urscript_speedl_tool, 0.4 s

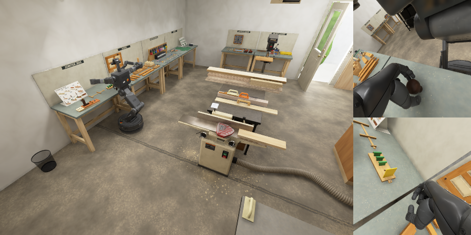R -1129 1224 3260, 0 100 -1, -100 0 -5, 6, tips 18 32 106, 18 62 108, 6 43 74, -10 40 66, -22 39 59. L -1191 1396 2864, 0 100 0, -89 0 -45, 51, tips 15 -14 125, 24 -79 126, 6 -79 125, -10 -40 66, -22 -39 59. Base. Camera 2289, -1 59 80, 100 1 0

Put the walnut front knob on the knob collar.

speedl(in_tool([0.000, 0.000, 0.000, 0.00, 0.00, 0.00]), a=5) # right
rq_move(239) # right
set_thumb([0.000, 0.000, 0.000]) # right
set_index([0.000, 0.000, 0.000]) # right
set_middle([0.000, 0.000, 0.000]) # right
set_ring([0.000, 0.000, 0.000]) # right
set_little([0.000, 0.000, 0.000]) # right
speedl(in_tool([0.001, -0.001, 0.002, 0.00, 0.00, 0.00]), a=5) # left
rq_move(151) # left
set_thumb([0.000, -0.017, 0.000]) # left
set_index([0.000, 0.013, 0.000]) # left
set_middle([0.000, 0.013, 0.000]) # left
set_ring([0.000, 0.000, 0.000]) # left
set_little([0.000, 0.000, 0.000]) # left
set_base([0.000, 0.000, 0.000])
